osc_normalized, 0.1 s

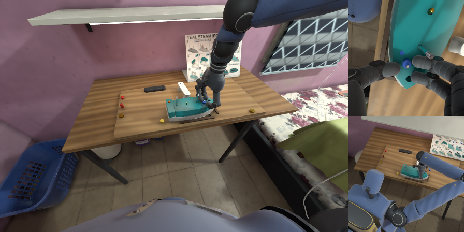R 581 -138 88, 6 4 -100, 90 43 7, 18, tips 0 -21 159, 15 20 160, -15 19 160. Base. Head 3 48. Camera 133 -1 478, 67 3 -74, 5 -100 0

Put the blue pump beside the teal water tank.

[0.003, -0.001, 0.067, 0.000, 0.000, 0.000, 0.77, 0.000, 0.000, 0.000, 0.000, 0.000, 0.000, 0.000, 0.000, 0.000, 0.000, 0.000, 0.000, 0.000, 0.000]
